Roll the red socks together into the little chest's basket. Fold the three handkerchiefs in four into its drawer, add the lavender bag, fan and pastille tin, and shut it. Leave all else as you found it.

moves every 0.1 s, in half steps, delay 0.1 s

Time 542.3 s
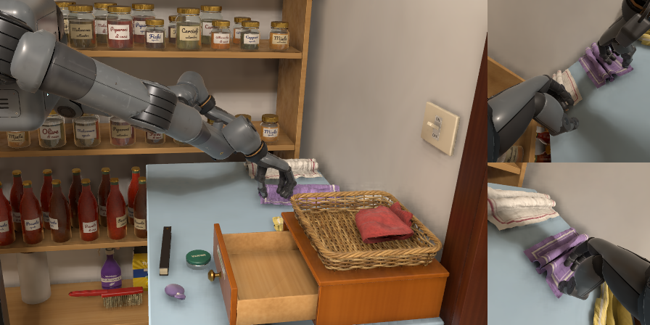C521 R527650582503600501592497540035t517521623i526573625m506573624r485572621e459568499 L495631621505600501403505477026t517475624i525432625m506432624r486432621e380598618

R502508501e496498509
R500510500r500501500e492504508
R498512499
R498512499
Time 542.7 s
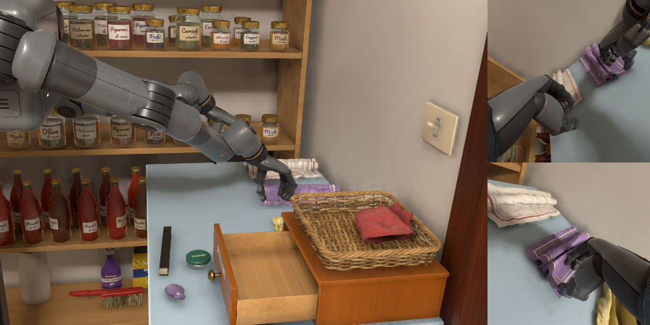C521 R527652582503600501592497540040t517518623i526575625m506575624r485575621e458568501 L495631621505600501403505477026t517475624i525432625m506432624r486432621e380598618

R500510500
R500506500
R500504500
hold
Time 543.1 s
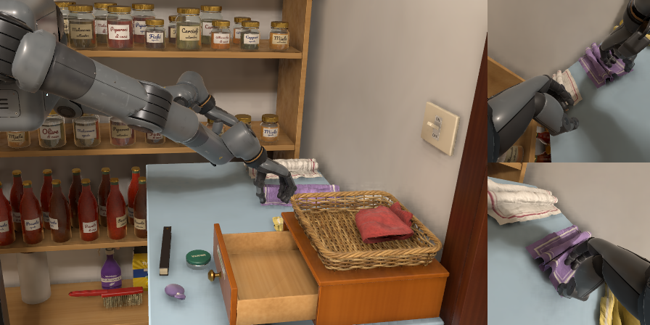C521 R527654582503600501592497540040t517518623i526575625m506575624r485575621e456569502 L495631621505600501403505477026t517475624i525432625m506432624r486432621e380598618

hold
Rt500501500
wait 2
R496506494
R493506490e519492478
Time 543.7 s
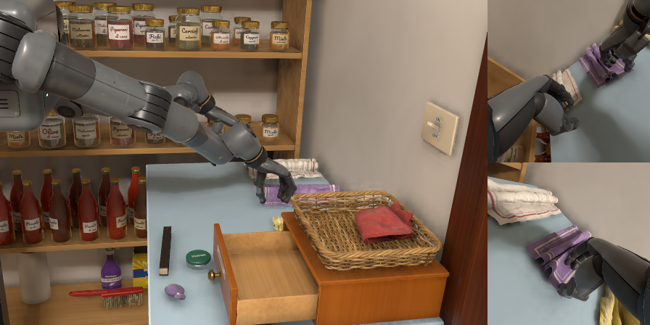C521 R527654582503600501592497540040t517519623i526575625m506575624r485575621e456569503 L495631621505600501403505477026t517475624i525432625m506432624r486432621e380598618

R490506483t500500501e525490469
R487504479
R485504474t499497501
R482506472t499496501
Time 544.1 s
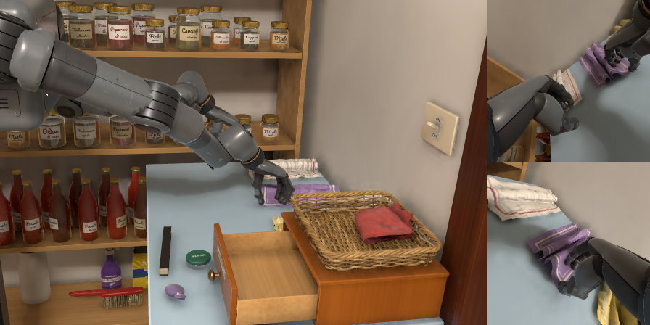C521 R524654579503600501592497540036t518522624i526575625m506575624r485575621e461567497 L495631621505600501403505477026t517475624i525432625m506432624r486432621e380597618

R481506470t499495500
R479506469t499494500
R479506469
R479506469t499494500
